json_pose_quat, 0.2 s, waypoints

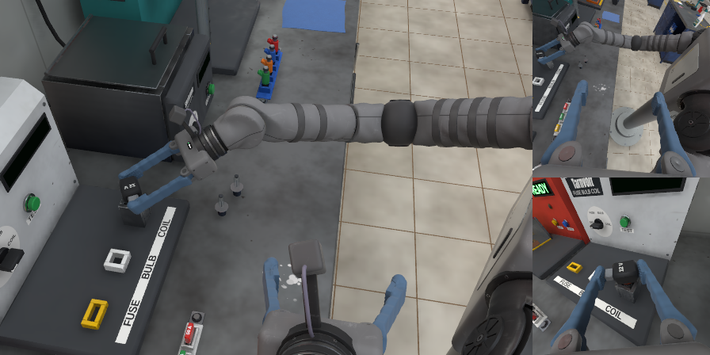R 708 185 125, 50 77 -39, 84 -54 0, 61. L 252 284 373, 27 -79 -56, -92 -38 9, 124. Camera 161 566 861, 36 -56 -74, -83 -56 2
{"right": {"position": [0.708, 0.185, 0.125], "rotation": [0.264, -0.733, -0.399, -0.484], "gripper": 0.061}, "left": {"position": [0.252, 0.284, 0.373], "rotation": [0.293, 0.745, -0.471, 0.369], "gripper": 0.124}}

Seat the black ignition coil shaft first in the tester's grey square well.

{"right": {"position": [0.707, 0.184, 0.124], "rotation": [0.264, -0.733, -0.398, -0.483], "gripper": 0.095}, "left": {"position": [0.253, 0.284, 0.373]}}
